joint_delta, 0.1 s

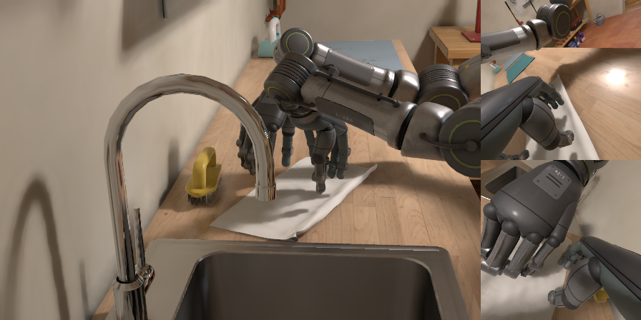R joints 49 19 67 51 -93 -50, 774 -211 51, -1 0 -100, 41 91 0, 60, tips 17 17 148, 25 95 149, 5 95 149, -15 95 145, -33 97 130. L joints 65 -13 45 40 -99 -77, 666 -154 50, -1 0 -100, 40 92 0, 60, tips 18 -17 148, 25 -95 149, 5 -95 149, -15 -95 145, -33 -98 130. Torso joints 789. Camera 653 1013 527, 15 -92 -35, -99 -14 -4

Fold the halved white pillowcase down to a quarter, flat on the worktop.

R502498493498503492501t500500500i500500500m500500500r500500500l499499499 L504498490500504490500t500500500i500500500m500500500r500500500l500500500
